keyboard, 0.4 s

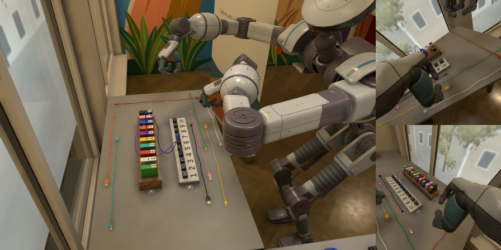R -79 691 1293, 19 92 -33, -80 -5 -60, 10, tips 24 37 133, 26 80 135, 9 54 93. L 115 764 1113, -2 100 3, 100 1 10, 6, tips 24 -39 134, 26 -77 135, 9 -54 93. Base. Camera 880, 0 61 79, 100 0 0

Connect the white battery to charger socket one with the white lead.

R> a4 f36 w33 q6 L> d8 f81 w14 k2 e1 l1
